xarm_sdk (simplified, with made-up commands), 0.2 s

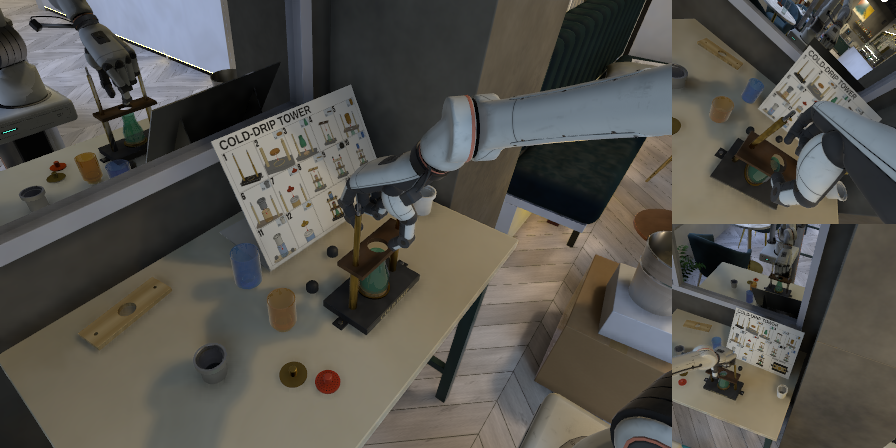R 547 -117 167, -2 -5 -100, 100 -2 -2, 38, tips 19 26 167, 21 108 168, 9 63 99, -14 57 87, -31 57 79. Base. Camera 221 393 689, 49 -60 -64, -76 -65 2
arm.set_servo_cartesian([546.7, -116.7, 167.3, -178.9, 2.8, 89.1])
arm.set_gripper_position(237)
arm.move_thumb(19.2, 26.2, 166.7)
arm.move_index(21.3, 107.7, 168.3)
arm.move_middle(8.8, 63.3, 98.5)
arm.move_ring(-14.0, 56.7, 87.1)
arm.move_little(-31.1, 56.9, 78.6)
base.move(0.0, 0.0, 0.0)

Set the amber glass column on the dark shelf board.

arm.set_servo_cartesian([546.1, -116.5, 207.7, -178.8, 2.8, 89.1])
arm.set_gripper_position(238)
arm.move_thumb(21.0, 25.5, 166.4)
arm.move_index(21.1, 107.7, 168.6)
arm.move_middle(8.8, 62.2, 104.7)
arm.move_ring(-14.0, 55.8, 90.4)
arm.move_little(-30.2, 55.1, 82.2)
base.move(0.0, 0.1, 0.0)
